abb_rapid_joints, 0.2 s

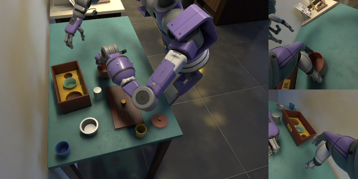R joints 119 71 -98 120 -105 51 -156, 488 -217 155, 0 0 -100, 86 50 0, 75, tips 15 2 125, 24 92 126, 6 91 125, -10 41 66. L joints 79 28 -74 118 55 -65 8, 376 -70 54, 0 0 -100, -26 97 0, 95, tips 15 8 124, 24 -102 126, 6 -102 125, -10 -40 66. Torso joints 427. Base. Camera 537 707 820, -26 -57 -77, -93 37 4
T_ROB_R: MoveAbsJ [119.4,71.2,-97.6,119.7,-105.4,50.7,-156.1], vmax, fine, tool0;
T_ROB_R: g_MoveTo 74.6;
T_ROB_R: Set_thumb [15.1,2.0,124.6];
T_ROB_R: Set_index [23.7,91.7,125.5];
T_ROB_R: Set_middle [6.1,91.4,125.3];
T_ROB_R: Set_ring [-10.1,40.6,66.4];
T_ROB_L: MoveAbsJ [79.3,27.9,-73.8,118.2,55.1,-65.4,7.9], vmax, fine, tool0;
T_ROB_L: g_MoveTo 94.8;
T_ROB_L: Set_thumb [14.8,8.2,124.2];
T_ROB_L: Set_index [23.9,-101.6,125.6];
T_ROB_L: Set_middle [6.1,-101.7,125.5];
T_ROB_L: Set_ring [-9.9,-40.3,65.6];
Set_torso [426.8];
Set_base [0.0,0.0,0.0];

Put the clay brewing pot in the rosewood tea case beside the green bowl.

T_ROB_R: g_MoveTo 75.0;
T_ROB_R: Set_thumb [15.2,1.7,124.6];
T_ROB_R: Set_index [23.7,91.9,125.5];
T_ROB_R: Set_middle [6.1,91.3,125.3];
T_ROB_R: Set_ring [-10.1,40.6,66.5];
T_ROB_L: MoveAbsJ [79.3,27.8,-73.8,118.2,55.1,-65.5,7.9], vmax, fine, tool0;
T_ROB_L: g_MoveTo 87.9;
T_ROB_L: Set_thumb [14.8,2.7,124.2];
T_ROB_L: Set_index [23.9,-97.6,125.6];
T_ROB_L: Set_middle [6.1,-96.6,125.5];
T_ROB_L: Set_ring [-9.9,-40.2,65.7];
Set_base [-0.2,0.2,0.0];
